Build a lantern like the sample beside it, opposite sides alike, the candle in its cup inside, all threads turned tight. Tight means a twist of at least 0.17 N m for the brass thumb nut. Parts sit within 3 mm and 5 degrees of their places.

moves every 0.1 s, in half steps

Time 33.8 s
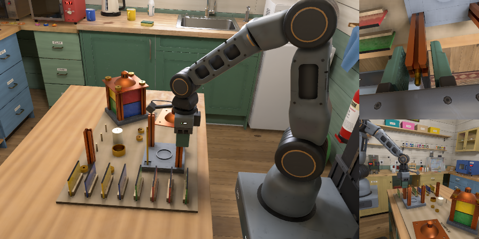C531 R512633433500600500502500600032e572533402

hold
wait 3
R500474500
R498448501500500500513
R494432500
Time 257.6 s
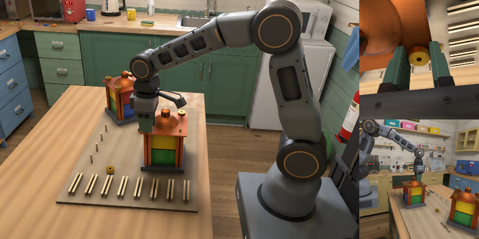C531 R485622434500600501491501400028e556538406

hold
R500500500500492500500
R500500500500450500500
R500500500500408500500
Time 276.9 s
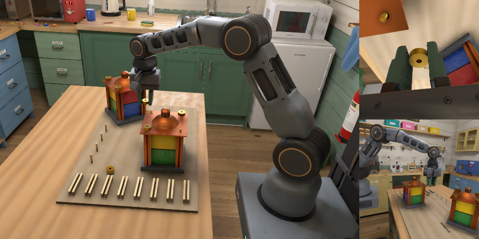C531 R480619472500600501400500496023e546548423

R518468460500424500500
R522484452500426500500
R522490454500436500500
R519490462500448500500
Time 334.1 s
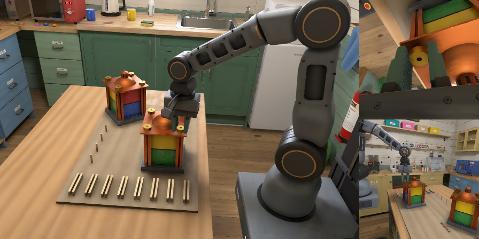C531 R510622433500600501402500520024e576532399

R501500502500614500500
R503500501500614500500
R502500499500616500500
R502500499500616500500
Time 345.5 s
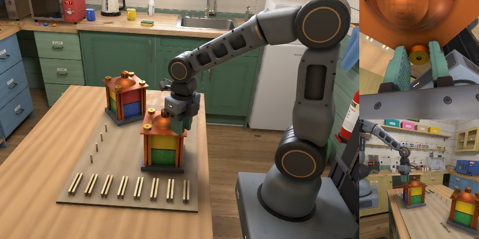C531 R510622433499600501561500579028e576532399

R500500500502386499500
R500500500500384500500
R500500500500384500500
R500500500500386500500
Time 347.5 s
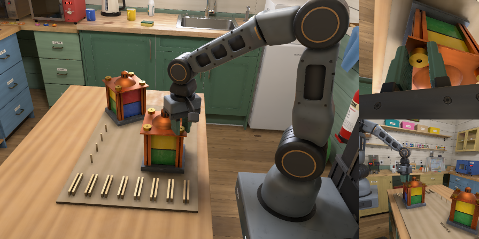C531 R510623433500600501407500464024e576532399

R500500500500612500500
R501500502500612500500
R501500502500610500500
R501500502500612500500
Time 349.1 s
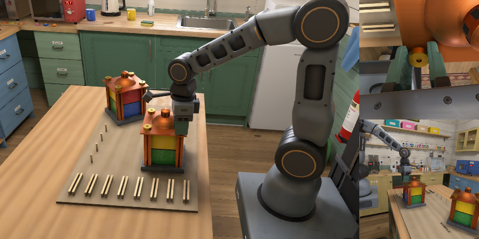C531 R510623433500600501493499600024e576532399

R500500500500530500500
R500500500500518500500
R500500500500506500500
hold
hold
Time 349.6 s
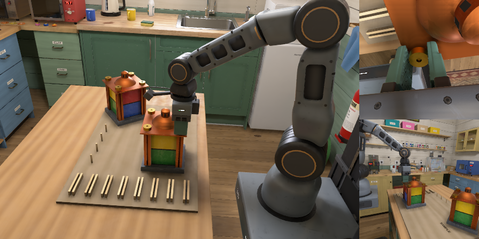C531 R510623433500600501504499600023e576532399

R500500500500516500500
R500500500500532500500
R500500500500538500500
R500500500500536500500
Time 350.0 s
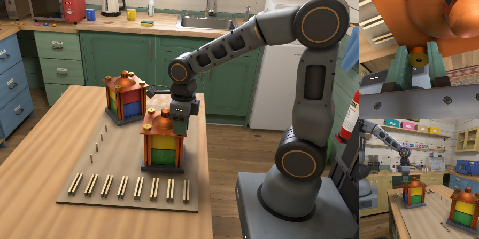C531 R510623433500600501523499597024e576532399

R500500500500522500500
hold
hold
R500500500500502500510
R500500500500502500505
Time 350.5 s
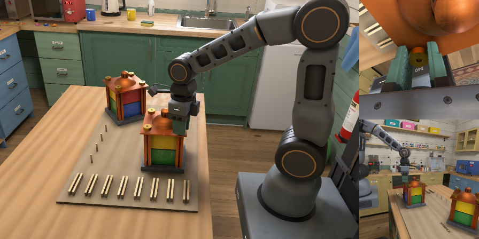C531 R510623433500600501531499595024e576532399

hold
hold
hold
hold
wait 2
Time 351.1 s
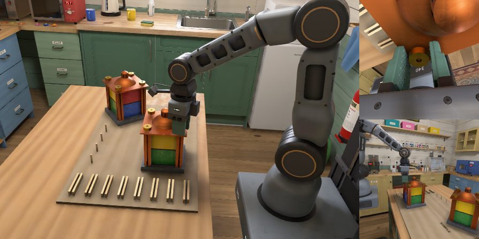C531 R510623433500600501532499595029e576532399

R501478502
R503456509500502500532
R515448531500510500500
R525452555500520500500
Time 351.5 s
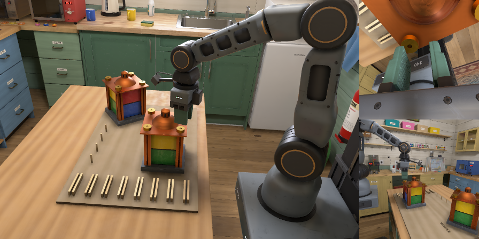C531 R512614438500600501537499593032e579532398

R533458571500524500500
R535462577499526498500
R535464579499528498500
R537466576500528500500
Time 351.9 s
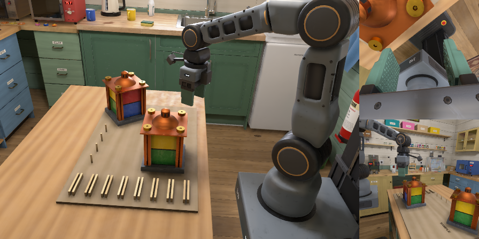C531 R520605455500600500556500583061e579532399

R535468571500524500500
R530472564502522499500
R521480548502516499500
R514486529499510498500
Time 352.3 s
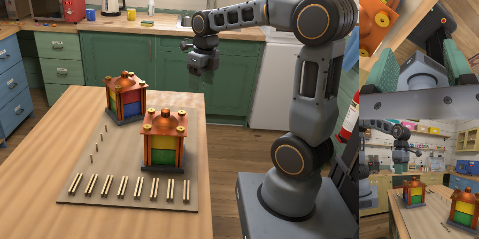C531 R526600467500600500567500574061e578532403

hold
R499500504502502499500
hold
hold
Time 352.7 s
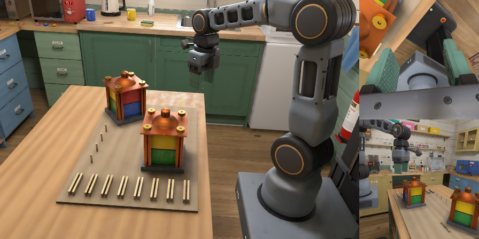C531 R526599468500600501568499573061e578532403

hold
hold
hold
hold
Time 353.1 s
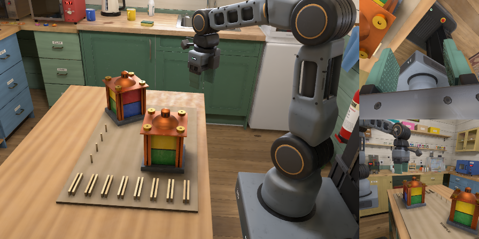C531 R526599468500600501568499573061e578532403

hold
hold
hold
hold
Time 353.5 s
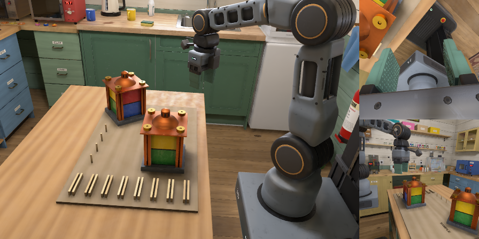C531 R526599468500600501568499573061e578532403

done
